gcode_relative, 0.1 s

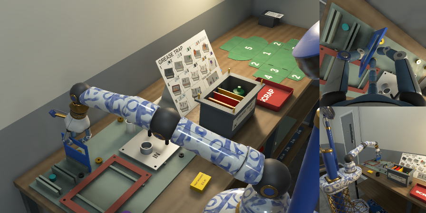R 767 133 148, 31 1 -95, 3 -100 0, 24, tips 0 -20 147, 18 10 147, -17 10 146. Base. Camera -133 763 1057, 50 -64 -59, -79 -61 -1

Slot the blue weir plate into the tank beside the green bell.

G91 G1 X0.1 Y-0.3 Z-0.4 A0.0 B0.0 C0.0 S24.5
